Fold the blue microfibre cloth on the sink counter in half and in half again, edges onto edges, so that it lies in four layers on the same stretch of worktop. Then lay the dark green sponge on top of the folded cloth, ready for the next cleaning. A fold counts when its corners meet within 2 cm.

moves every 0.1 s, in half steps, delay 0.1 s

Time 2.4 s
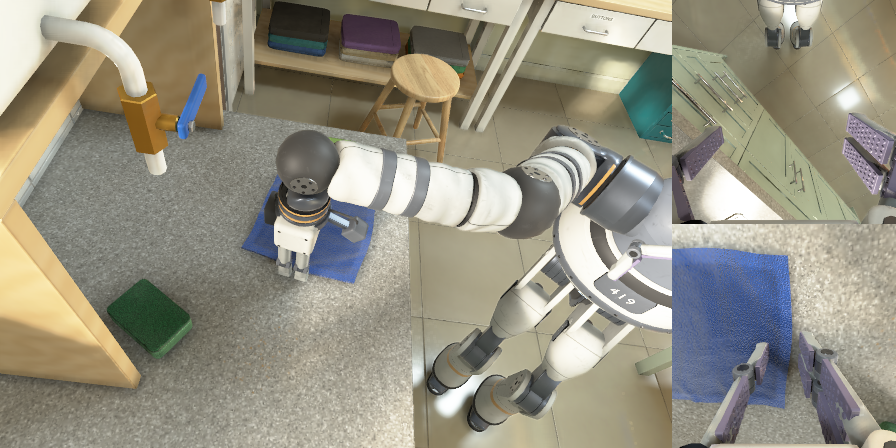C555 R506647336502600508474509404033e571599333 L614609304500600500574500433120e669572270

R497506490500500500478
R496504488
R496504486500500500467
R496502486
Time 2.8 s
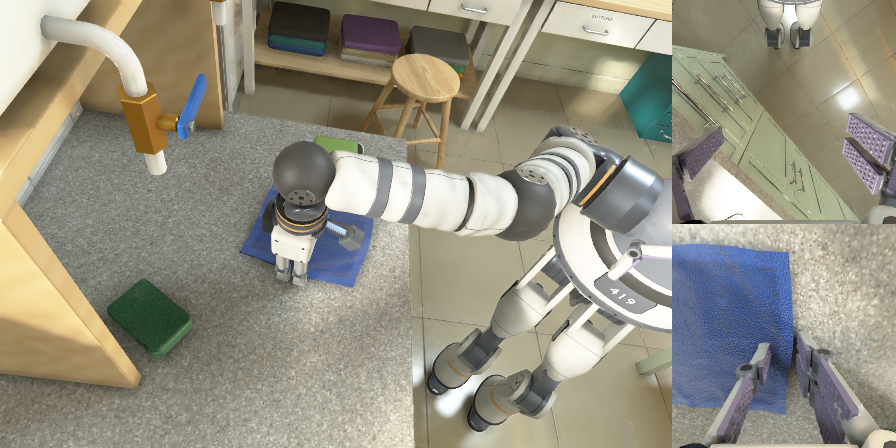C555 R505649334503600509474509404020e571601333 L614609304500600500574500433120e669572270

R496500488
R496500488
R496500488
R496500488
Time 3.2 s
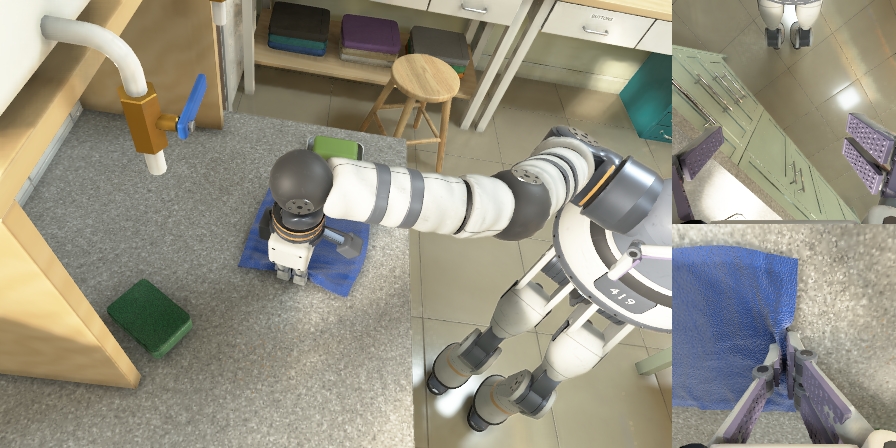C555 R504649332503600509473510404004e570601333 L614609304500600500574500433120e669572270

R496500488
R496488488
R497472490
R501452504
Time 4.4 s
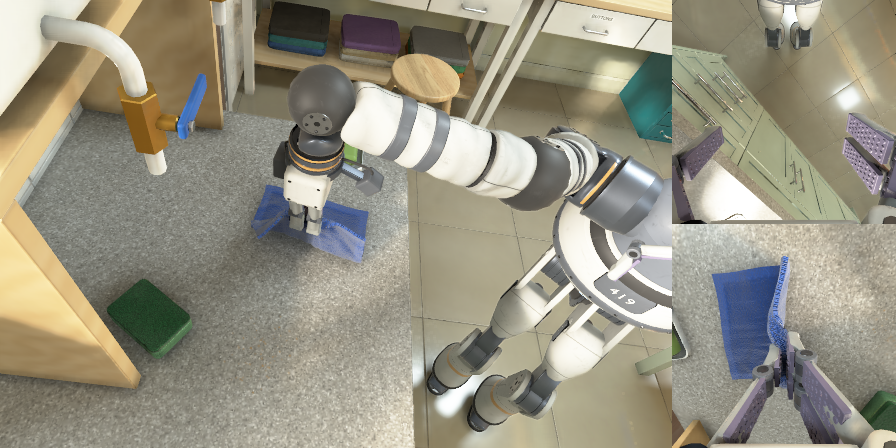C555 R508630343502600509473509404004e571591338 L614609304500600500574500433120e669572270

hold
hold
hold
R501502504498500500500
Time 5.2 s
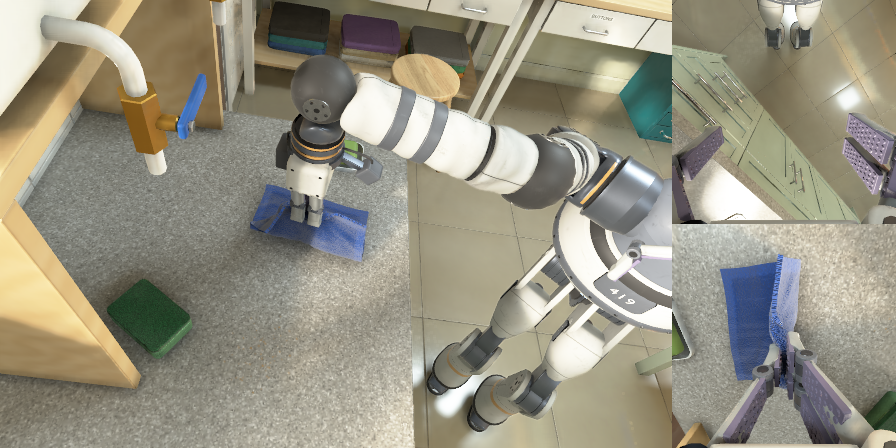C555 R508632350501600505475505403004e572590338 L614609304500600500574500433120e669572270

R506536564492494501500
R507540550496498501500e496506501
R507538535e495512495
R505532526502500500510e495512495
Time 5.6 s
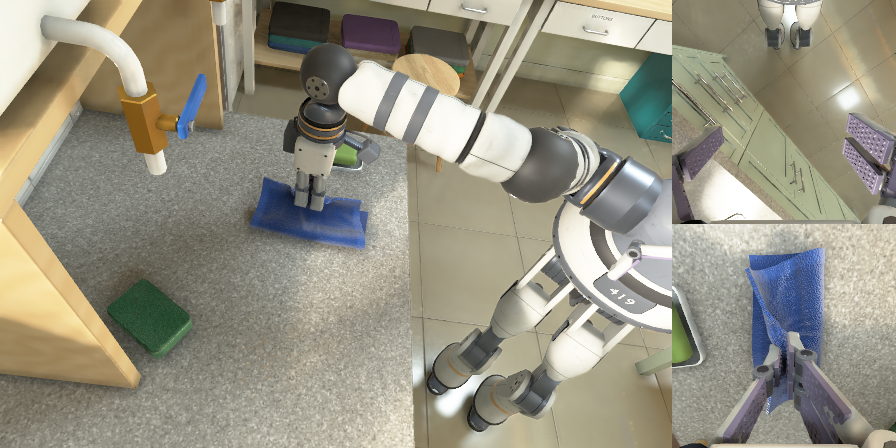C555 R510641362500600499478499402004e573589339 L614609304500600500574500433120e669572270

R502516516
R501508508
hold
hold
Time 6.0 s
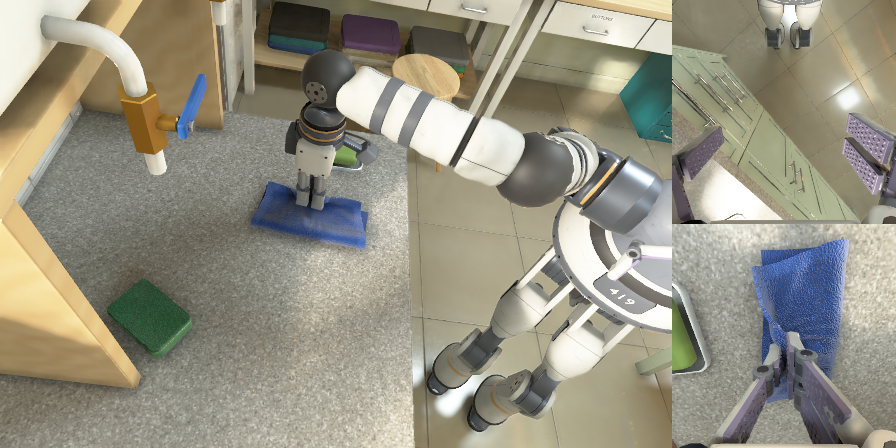C555 R510644365500600500478500402007e572590338 L614609304500600500574500433120e669572270

hold
hold
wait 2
R503488510500500500513
R506478517
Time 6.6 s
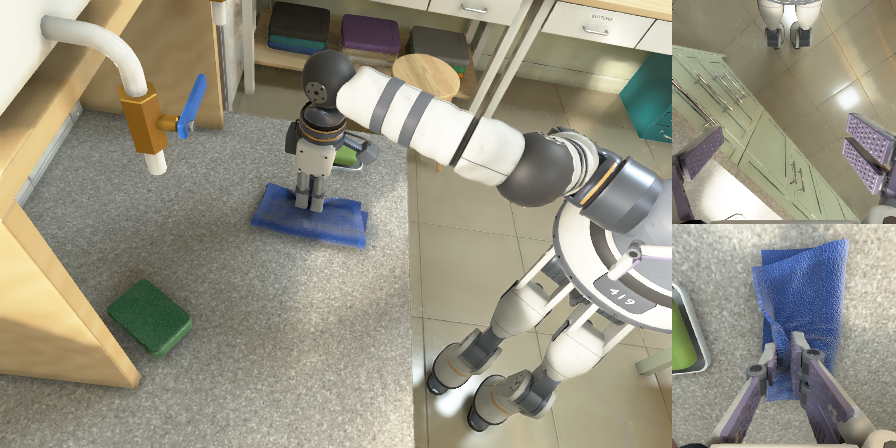C555 R510643365500600500479500402014e572590338 L614609304500600500574500433120e669572270

R504484514e509468521
R501494506e514452532
Re515448540
Re516452542
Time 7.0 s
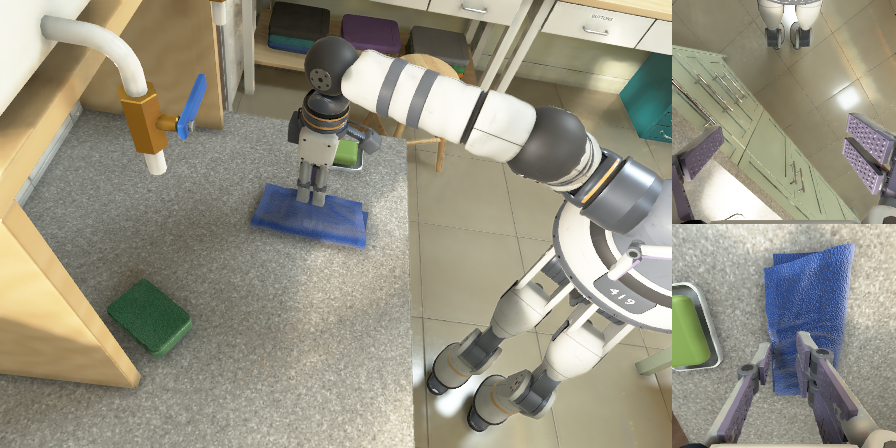C555 R511641367500600500478500402027e573584343 L614609304500600500574500433120e669572270

Re514458545
R506494497498510502507e517464534
R514486496498528502500
R519480493499544504500e527484492
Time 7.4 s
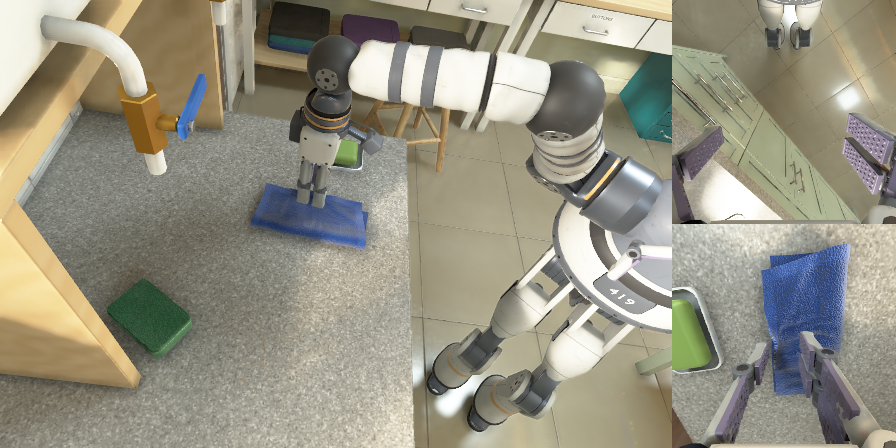C555 R512640367500600499473499404034e576575351 L614609304500600500574500433120e669572270

R522482487497554504500
R524488483497558504500
R524490481496560503500
R526494480496560503500
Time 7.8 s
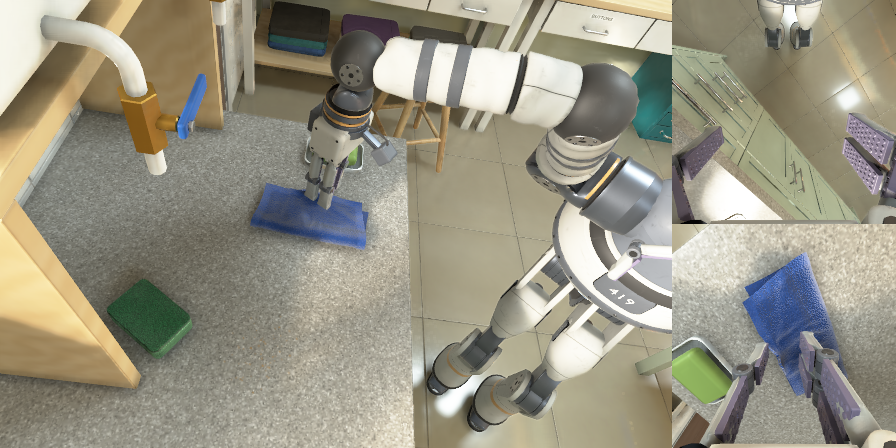C555 R516636364495600498437496422034e583572348 L614609304500600500574500433120e669572270

R526498482498558502500
R526500484499558504500
R528504484497560504500
R530508486496560503500e529518460
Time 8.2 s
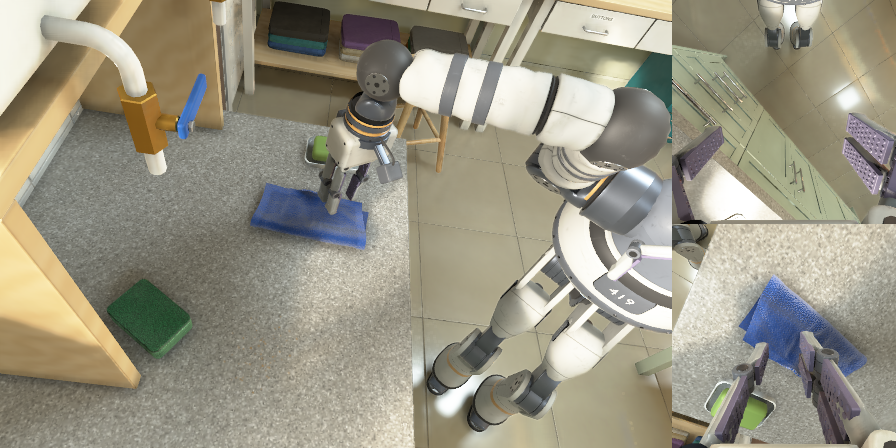C555 R522636361491600499410492457034e590573340 L614609304500600500574500433120e669572270

R530512486496558503500e525522460
R528514486498556502500e527522462
R529516488498554502500e528522466
R525514491498546502500e525520473
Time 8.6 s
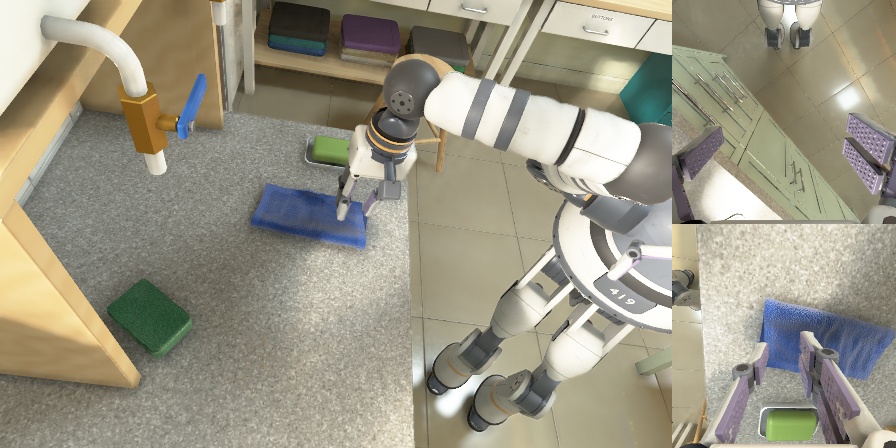C555 R529639358489599501401489499034e596578332 L614609304500600500574500433120e669572270

R519512493498534502500e518510485
R512506496498520500500e514496498
Re503492506
R500500500500502500500
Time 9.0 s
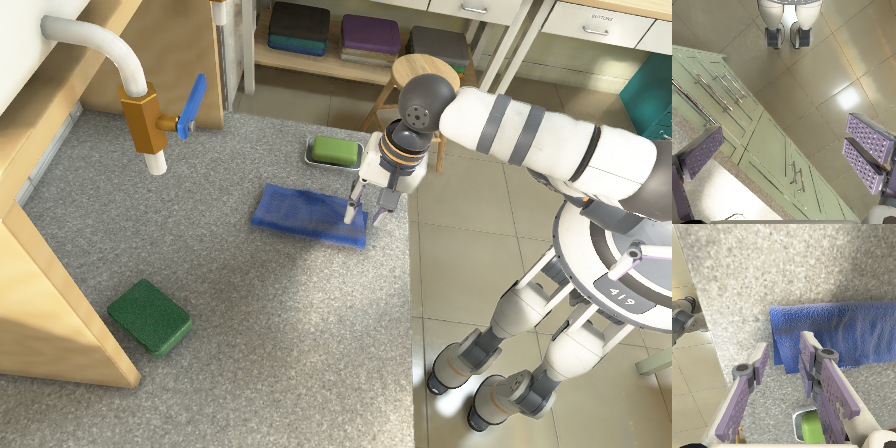C555 R532641356488599502403488521034e601580328 L614609304500600500574500433120e669572270

hold
hold
R500518498e499496504
R500534498e497494506
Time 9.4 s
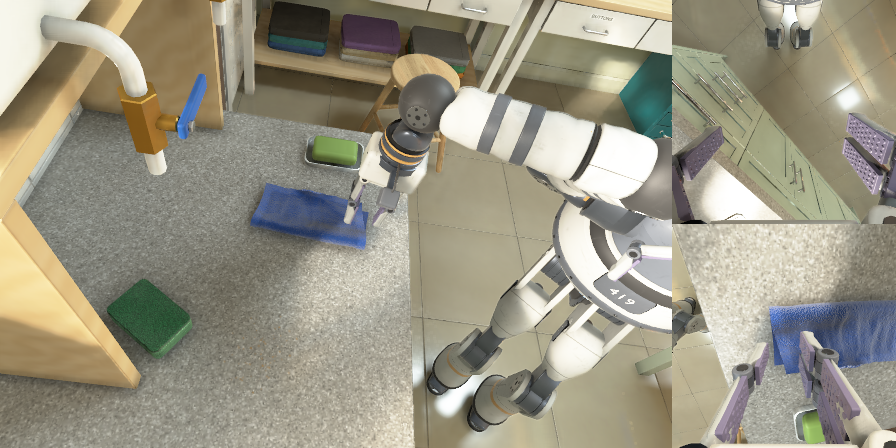C555 R532641356487599502403487522034e601579328 L614609304500600500574500433120e669572270

R500536498e494500503
R498528498502500500489e494504499
R494516501
R490504501500500500477
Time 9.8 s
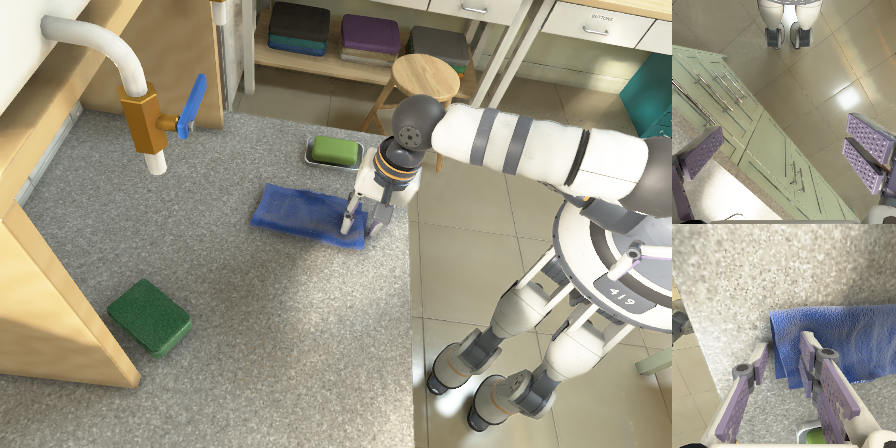C555 R532648356488599503403488522034e600579329 L614609304500600500574500433120e669572270

R488502504
R486502504500500500466
R486500504
R488500504
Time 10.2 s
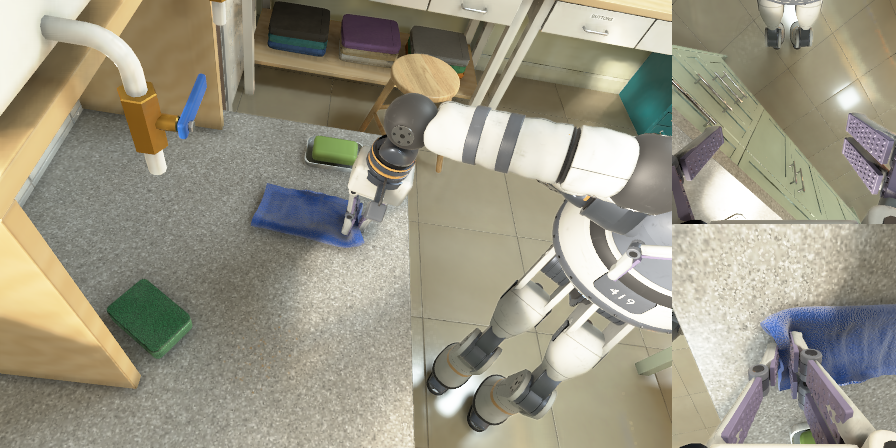C555 R529648357488599503403487522006e598579330 L614609304500600500574500433120e669572270

hold
hold
R498500500
R498496500
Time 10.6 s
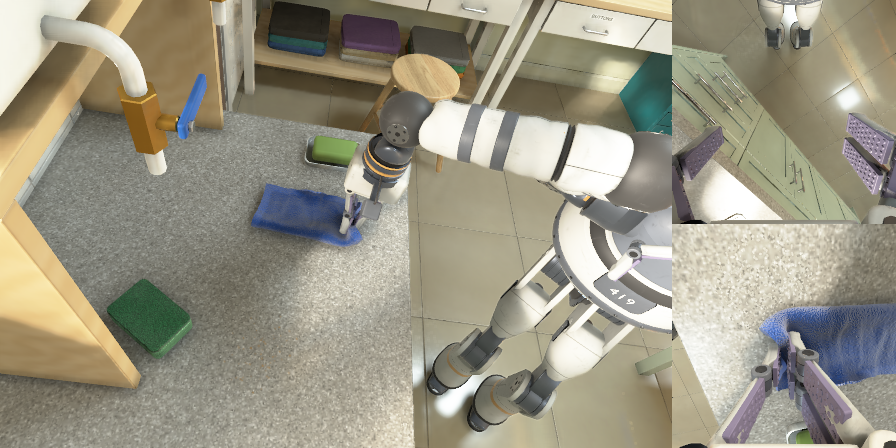C555 R528648357488599503403488522006e597579330 L614609304500600500574500433120e669572270

R494484501
R490466501
R476450505
R463446509
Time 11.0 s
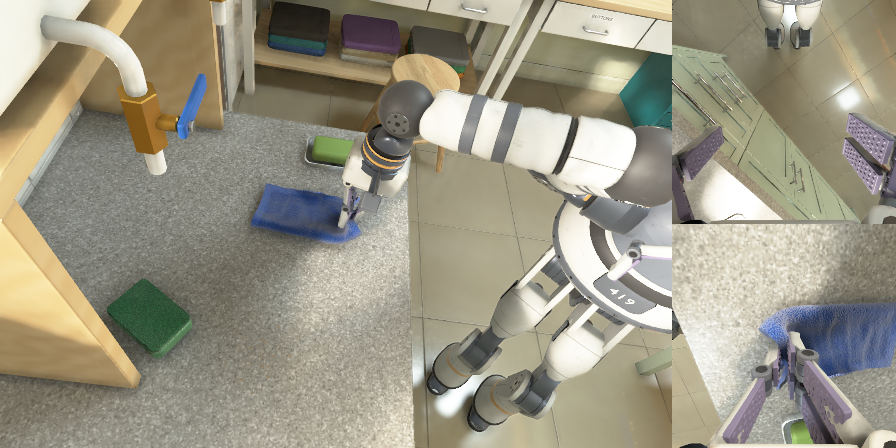C555 R526642357488599503403488522006e596578331 L614609304500600500574500433120e669572270

R447452513
R439460514
R447474513
R461482509
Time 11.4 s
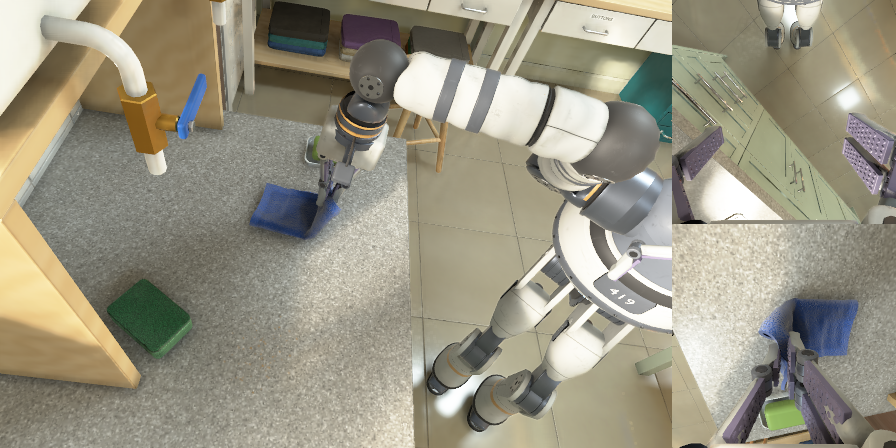C555 R515633360489599503403488522006e588576338 L614609304500600500574500433120e669572270

R478492505
hold
hold
hold
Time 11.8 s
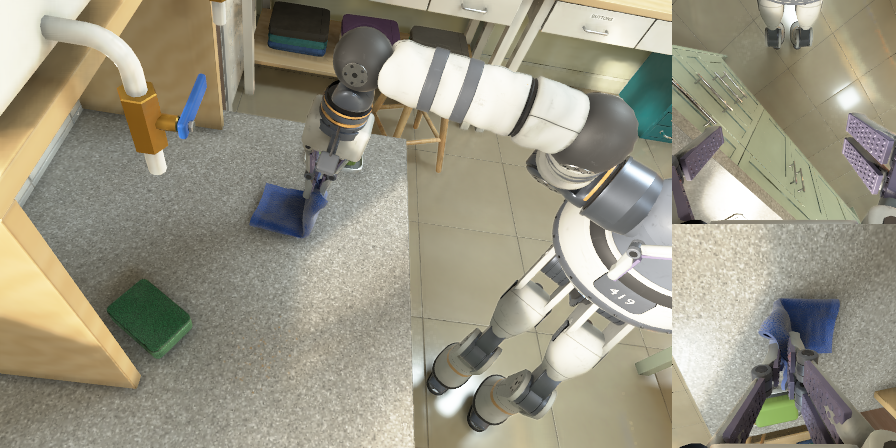C555 R511631361488599503403488522006e583577341 L614609304500600500574500433120e669572270

R484508502
R464516505
R447526509
R439532510499500504500
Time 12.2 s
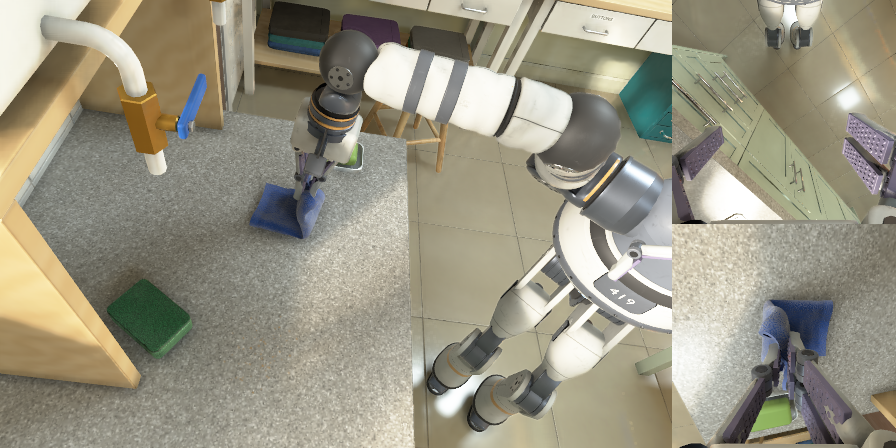C555 R506633361489599503403488522006e580578343 L614609304500600500574500433120e669572270

R443538510e454534516
R457542508
R471538506
R480530505500500502510
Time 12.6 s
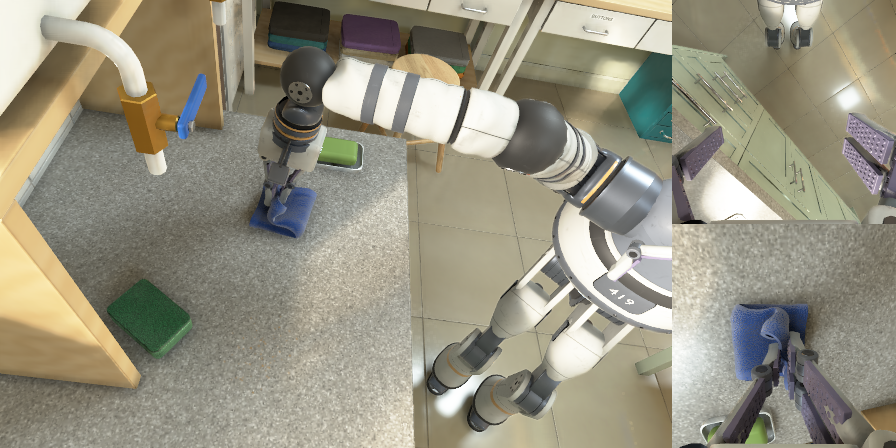C555 R496642363488599503403487522006e569585346 L614609304500600500574500433120e669572270

R492518501500500502508
R498508500
hold
R498500502500500500514
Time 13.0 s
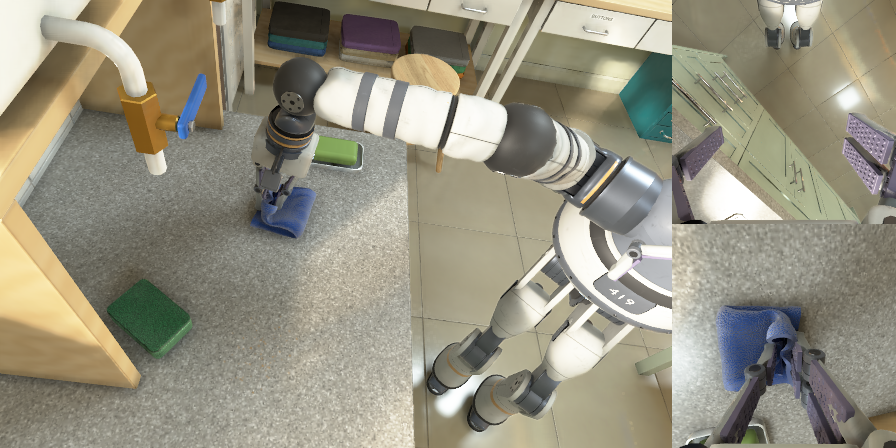C555 R494645364487599503403486522016e567587347 L614609304500600500574500433120e669572270

R492500503
R486500504
hold
R496500501
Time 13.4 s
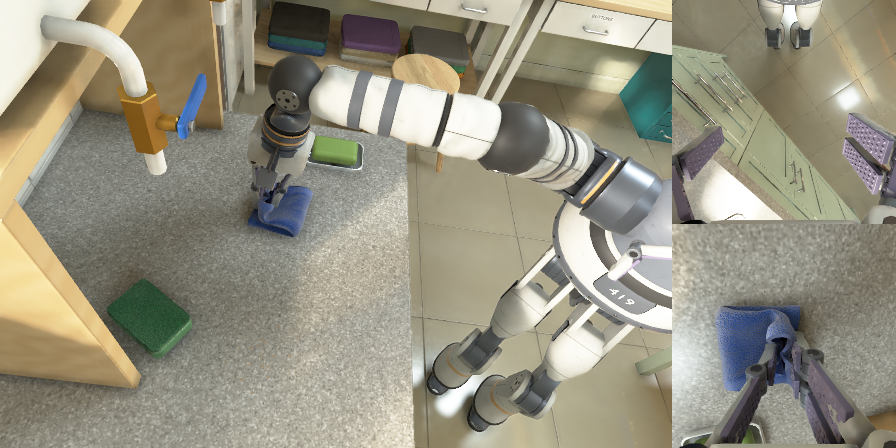C555 R492645364487599503403487522015e566588348 L614609304500600500574500433120e669572270

hold
hold
hold
hold
R492494501500500500506
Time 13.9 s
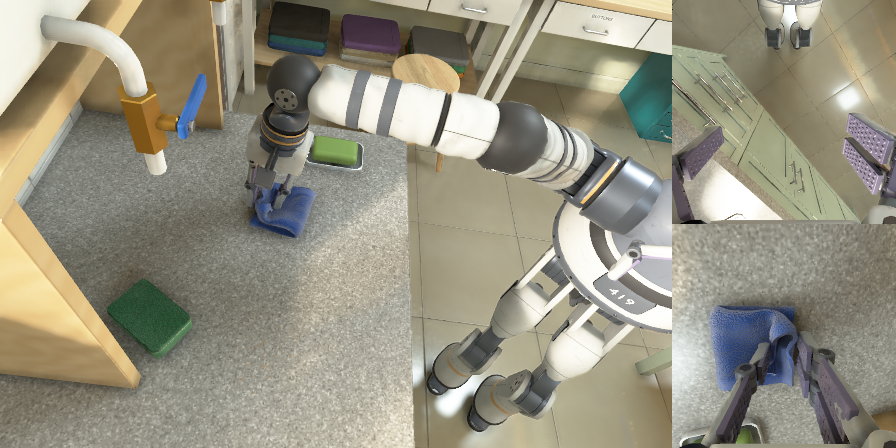C555 R492644364487599503403486522029e566588349 L614609304500600500574500433120e669572270

R484490504500500500510
R476492505
R473492508500502500513
R474478505
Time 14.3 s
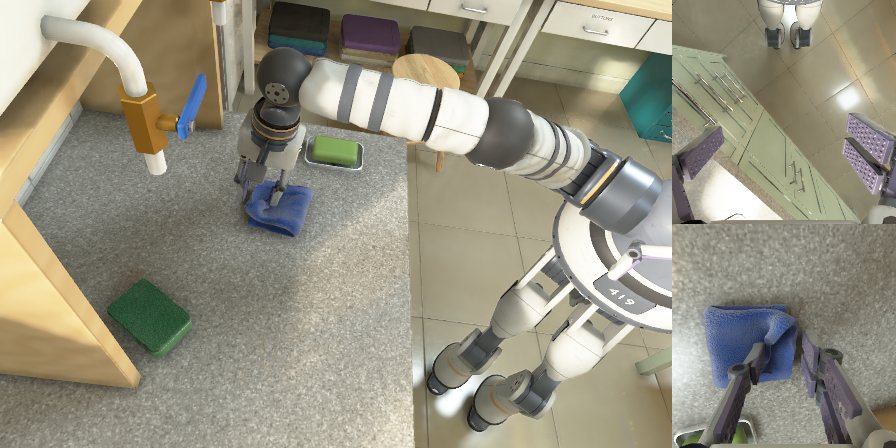C555 R488643365487599503403487522043e563589352 L614609304500600500574500433120e669572270

R482462504500500500504
R490460503
R494470501
R496484501
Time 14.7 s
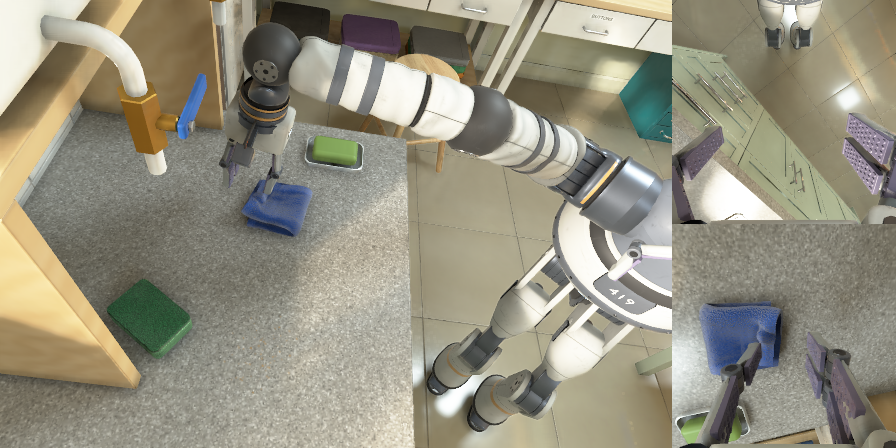C555 R485635366487599503403487522050e559591359 L614609304500600500574500433120e669572270

hold
hold
hold
R493502479490502503511
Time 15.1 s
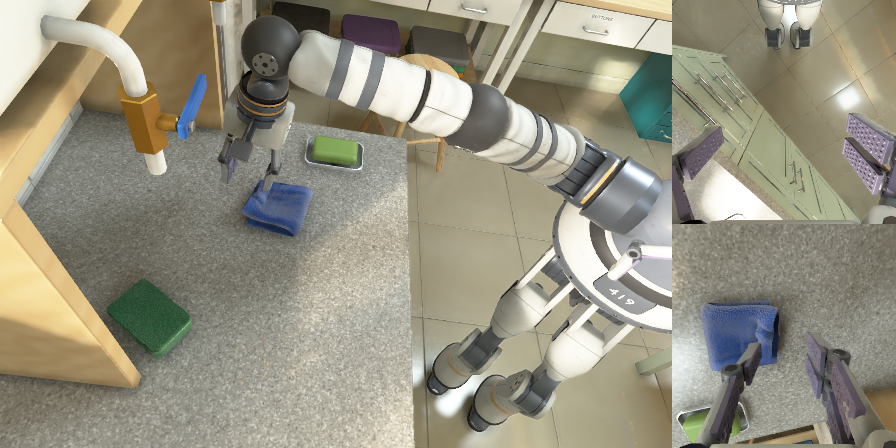C555 R485634366487599503403487522050e558591360 L614609304500600500574500433120e669572270

R488508457479506507533
R481512432467512510500
R472512413459516513540
R465510404454518516540
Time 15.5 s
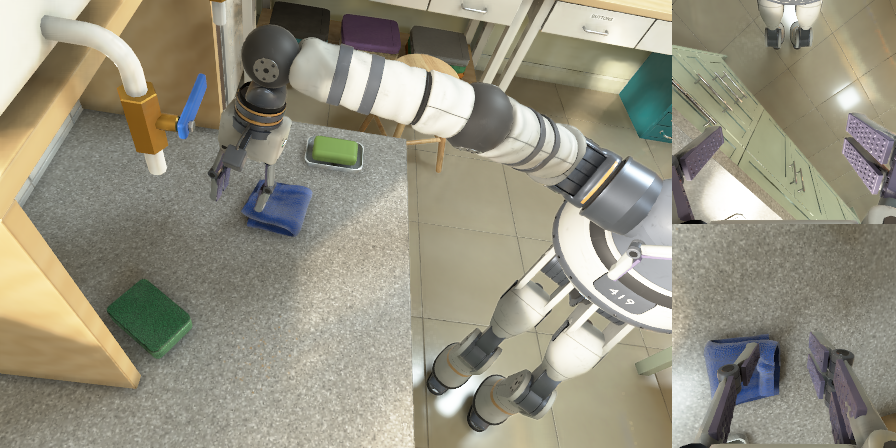C555 R481636355481597487406486531063e559591359 L614609304500600500574500433120e669572270

R462506400448518517540e510496483
R457500403446518519522
R451494408444520520513
R451488418446518517500
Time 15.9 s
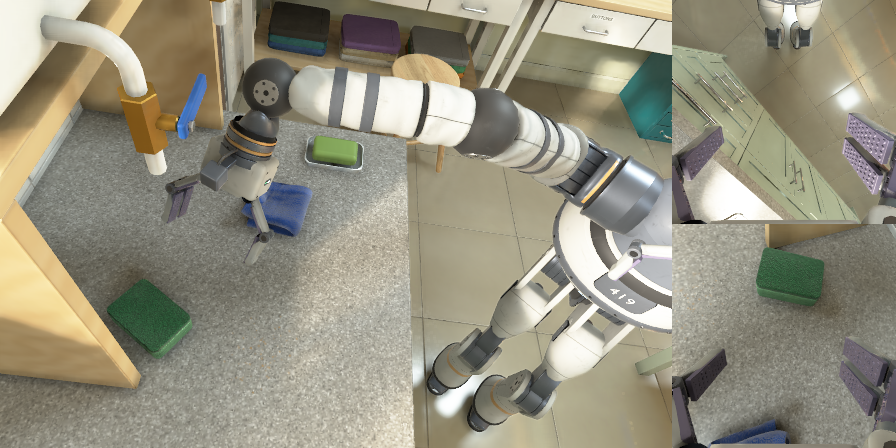C555 R473637334467583456413490547117e560590357 L614609304500600500574500433120e669572270

R452484428450518517500
R463486448462514515500
R475488465473510512500
R486492484485506506500
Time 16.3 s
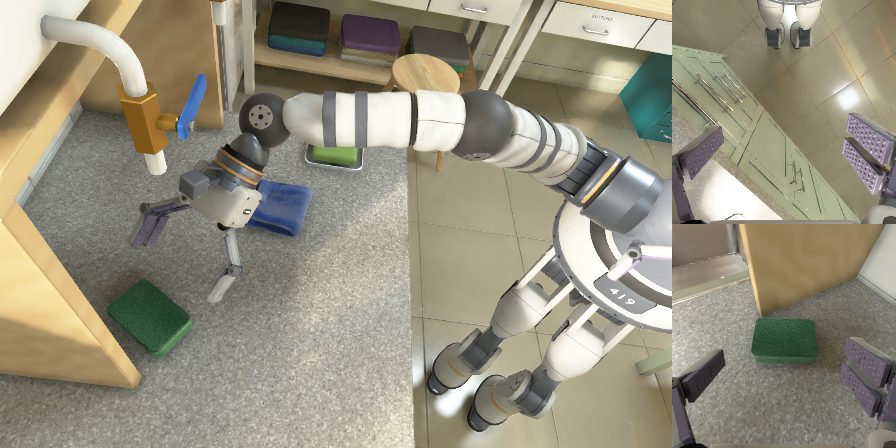C555 R464635320453562437419499559118e559592357 L614609304500600500574500433120e669572270

R495498495
hold
R500500500
R498502500
R491516493498500502500
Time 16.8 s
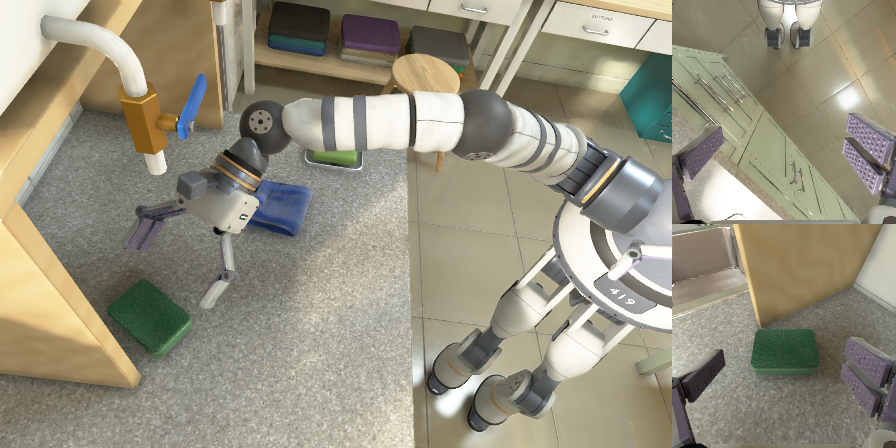C555 R463634319451558435420500560118e559592357 L614609304500600500574500433120e669572270

R484530484
R479544477496498503500
R476548473495498505488
R477542477
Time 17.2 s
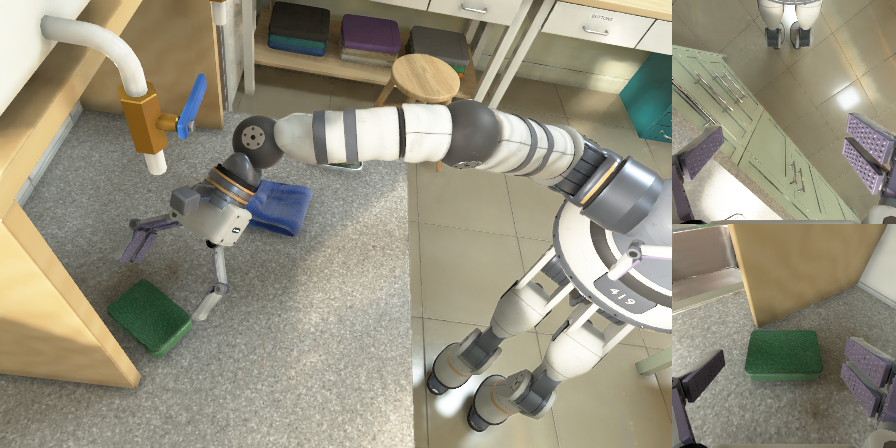C555 R460640315451557434420500560118e556597357 L614609304500600500574500433120e669572270

R483528480
R490516489
hold
hold
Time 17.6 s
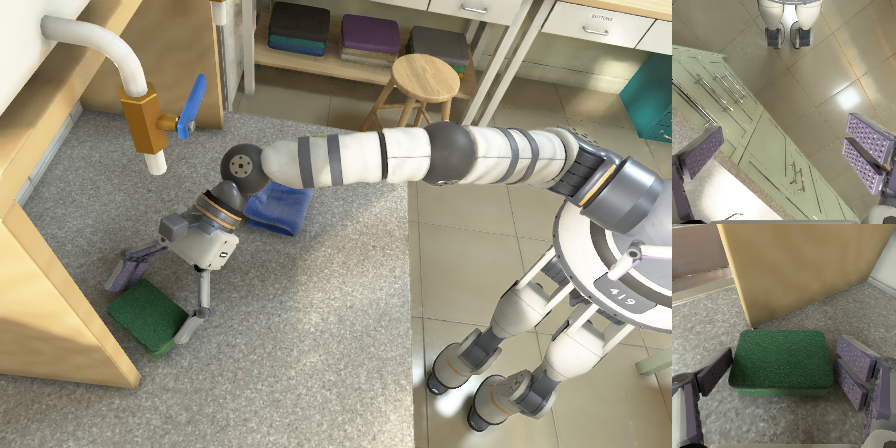C555 R457646311450555433420500560106e552606358 L614609304500600500574500433120e669572270

R500498500498500500473
hold
hold
R500502500
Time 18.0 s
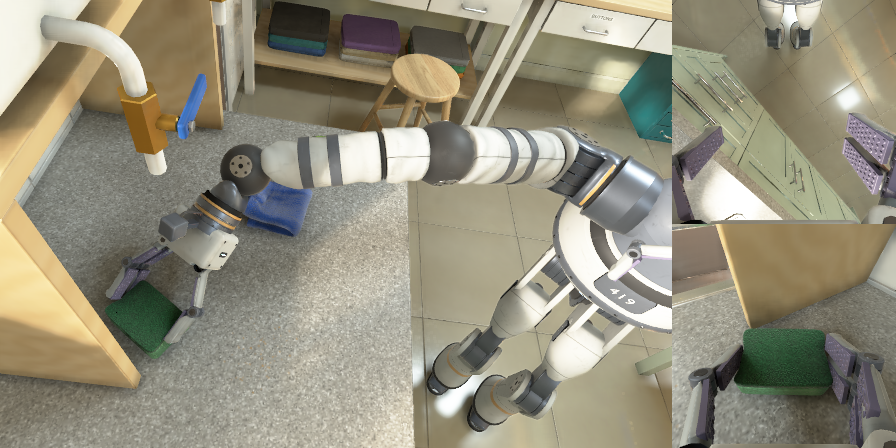C555 R457646311450554433420500560081e552606358 L614609304500600500574500433120e669572270

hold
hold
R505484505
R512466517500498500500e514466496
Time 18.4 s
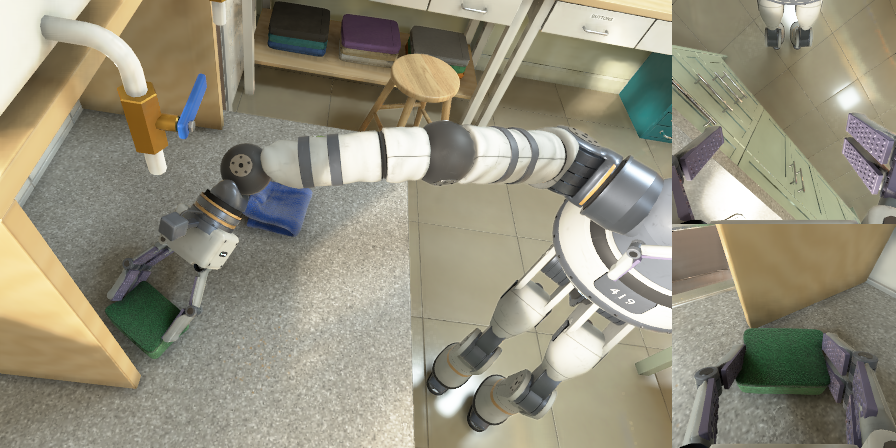C555 R457646312450554433420500560081e552606358 L614609304500600500574500433120e669572270

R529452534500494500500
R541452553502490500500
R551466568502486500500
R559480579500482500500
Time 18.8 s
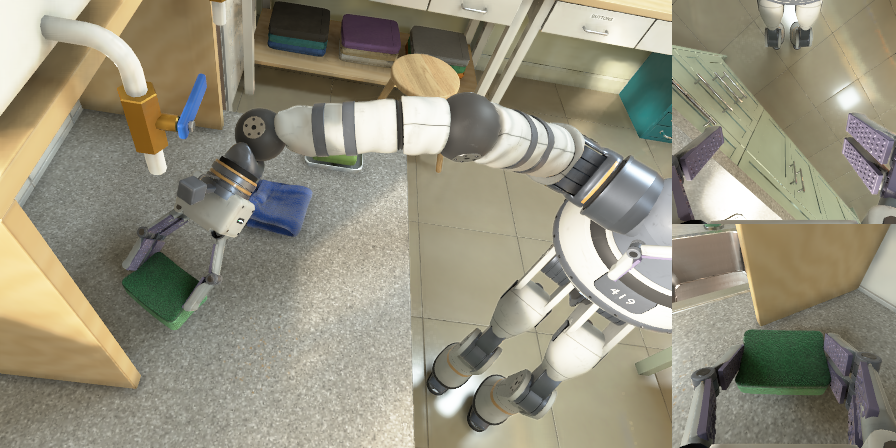C555 R464636320453554430417500556084e556595359 L614609304500600500574500433120e669572270

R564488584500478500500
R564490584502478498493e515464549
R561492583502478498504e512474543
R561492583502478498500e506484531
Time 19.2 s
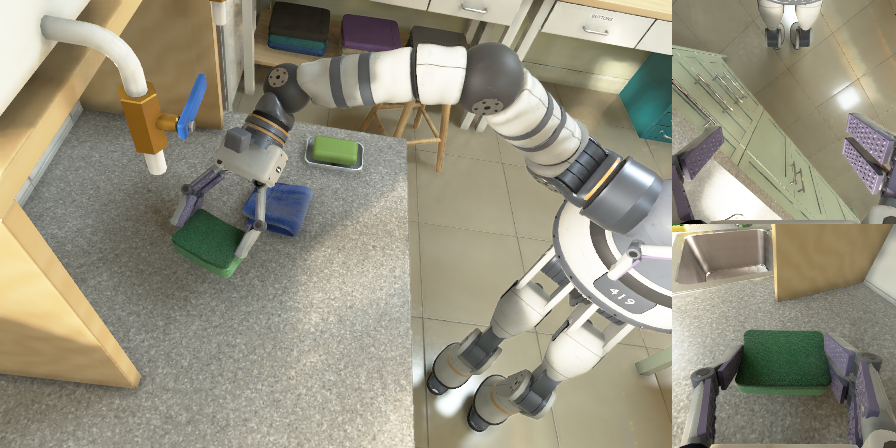C555 R477634338463554425410499543085e561583369 L614609304500600500574500433120e669572270

R564490584500476498500e502492518
R563494582500478498500e493506507
R556502575500480498500e491512505
R549514566502482498490e486516514
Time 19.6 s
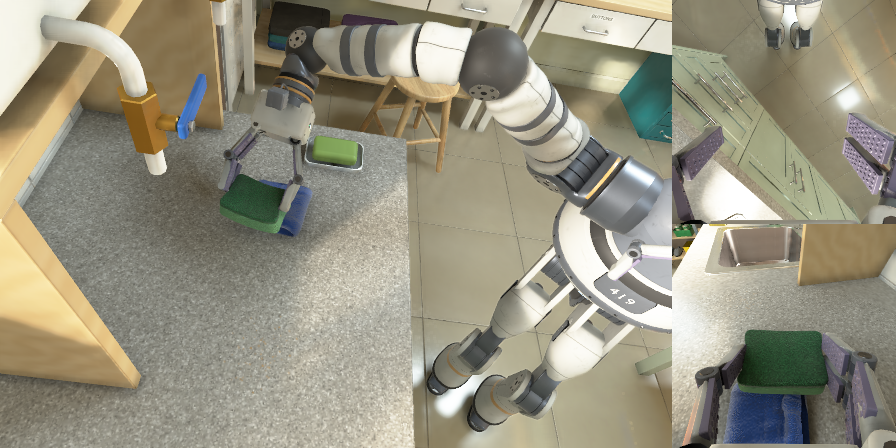C555 R490632356475554420404499529080e562580374 L614609304500600500574500433120e669572270

R530528542502486500490e486516516
R512544517500494500490e485518508
R502542502
R500528500500500500531
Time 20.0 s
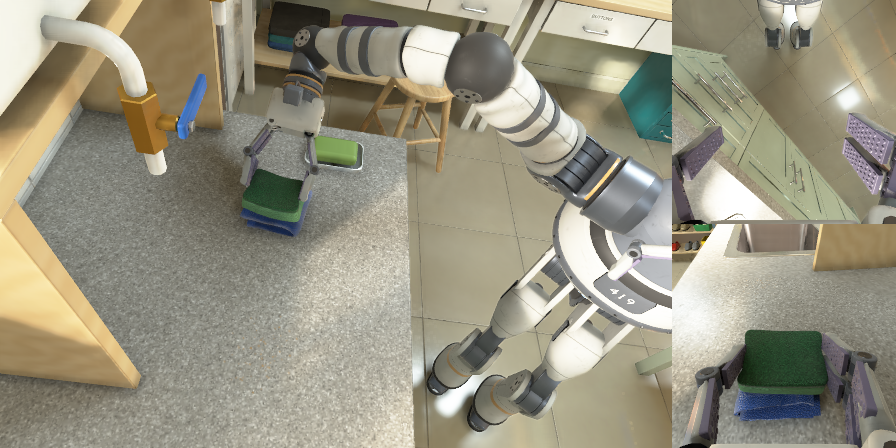C555 R495638364481554418403499522079e560583376 L614609304500600500574500433120e669572270

R500514502
R500504500
hold
hold
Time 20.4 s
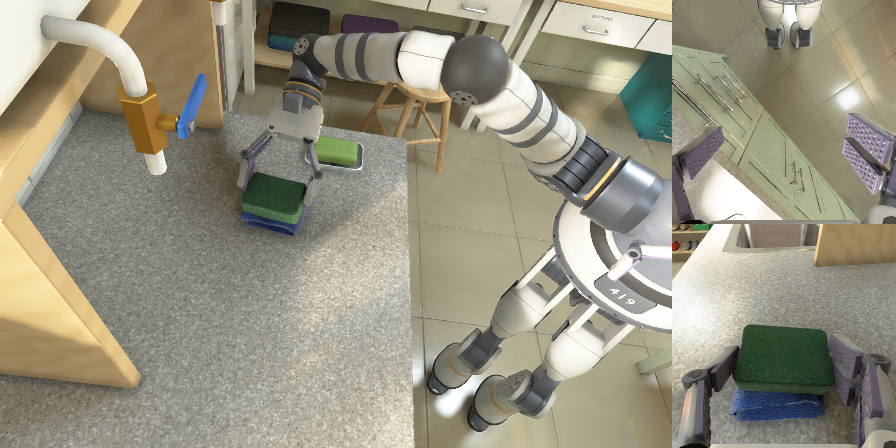C555 R495641364481554418402499522104e559585376 L614609304500600500574500433120e669572270

hold
hold
hold
R501482508
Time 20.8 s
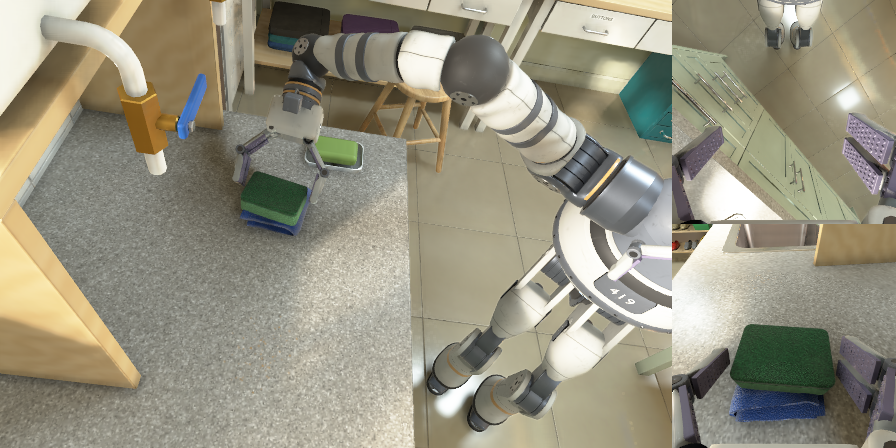C555 R495641364481554418402499522111e559584376 L614609304500600500574500433120e669572270

R504462516
R517446518
R532440512
R555444505e542456480
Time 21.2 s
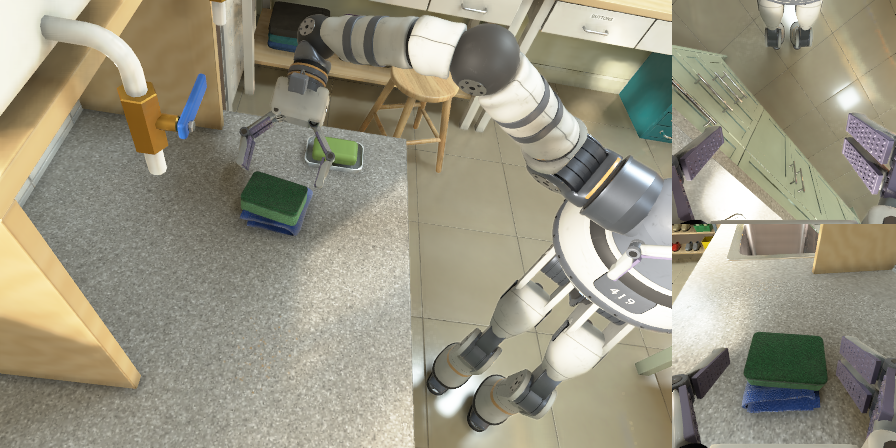C555 R498632367481554418403499522111e561581377 L614609304500600500574500433120e669572270

R572452494e548454467
R563464492
R546476494500498498500
R522490497
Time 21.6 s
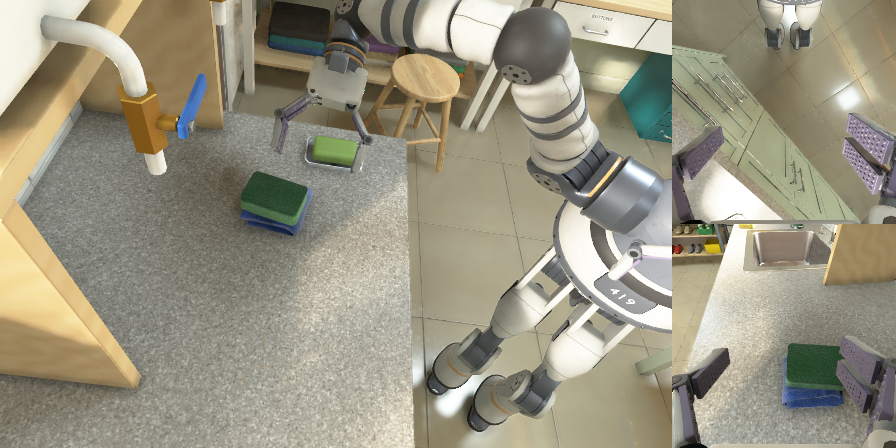C555 R511623366480554418403499523111e571571372 L615609304500600500574500433120e669572270

R508498499
hold
hold
hold
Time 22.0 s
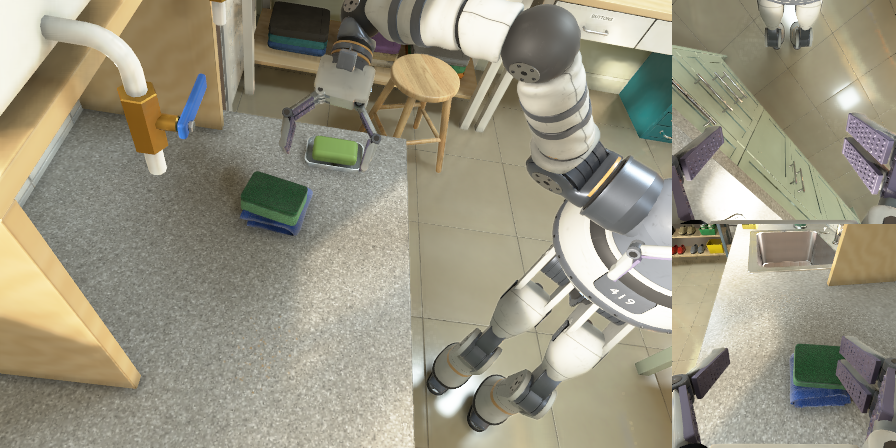C555 R513622366481555418403500522111e573570372 L614609304500600500574500433120e669572270

hold
hold
hold
hold
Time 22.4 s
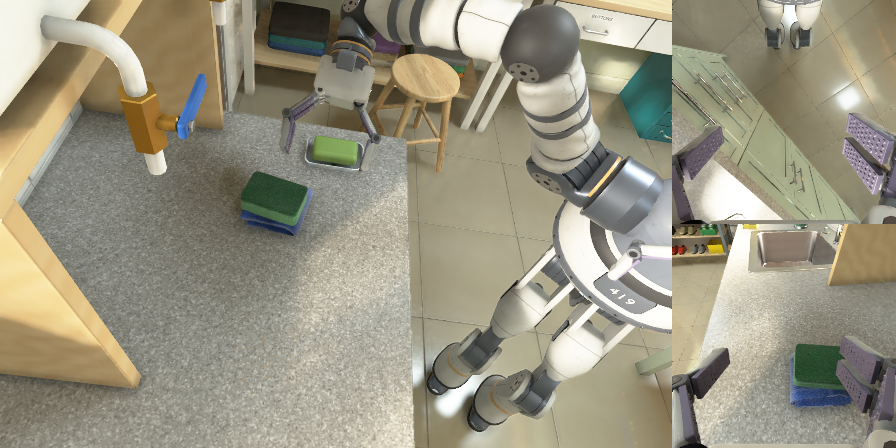C555 R513622366481554418402500522111e573570372 L614609304500600500574500433120e669572270

hold
hold
hold
hold
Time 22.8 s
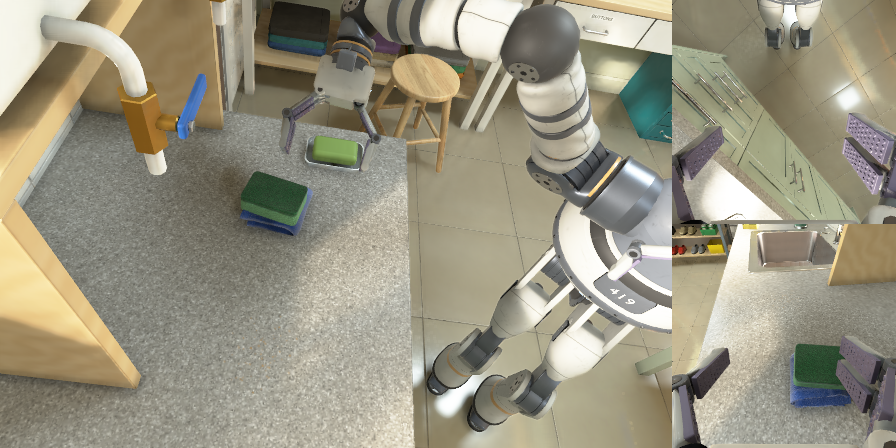C555 R513622366481554418402500522111e573570372 L614609304500600500574500433120e669572270

done
